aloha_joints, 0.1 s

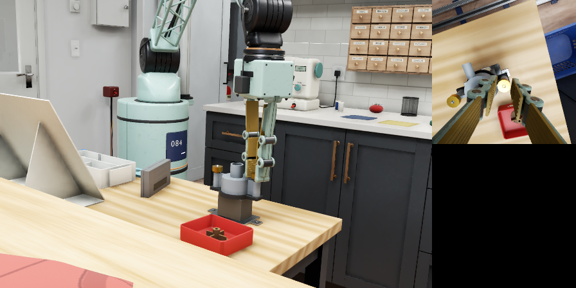R joints 32 51 80 0 49 84, 803 -492 949, 0 0 -100, 90 -44 0, 30. Torso joints 153. Camera 1314 -1351 1196, -58 79 -19, 80 60 4
[0.566, 0.881, 1.401, -0.003, 0.856, 1.464, 0.17, 0.153]

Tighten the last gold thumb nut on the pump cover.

[0.567, 0.881, 1.402, -0.001, 0.855, 1.087, 0.17, 0.153]
